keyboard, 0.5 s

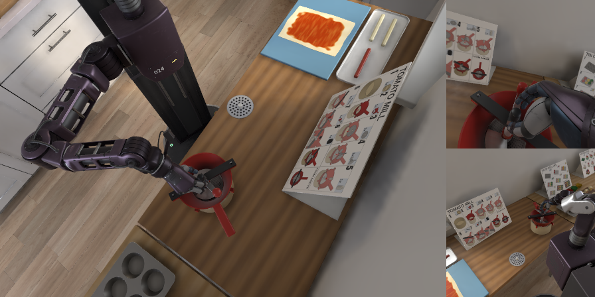R -173 711 203, 32 91 26, 60 2 -80, 34, tips 12 16 104, 20 63 105, 5 63 105, -9 34 55, -18 33 50. Base. Camera 883, -13 92 38, 99 14 0

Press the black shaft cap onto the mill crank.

> a26 r62 w26 z36 thumb 0 -11 0 index 0 9 0 middle 0 9 0 little 1 -1 0
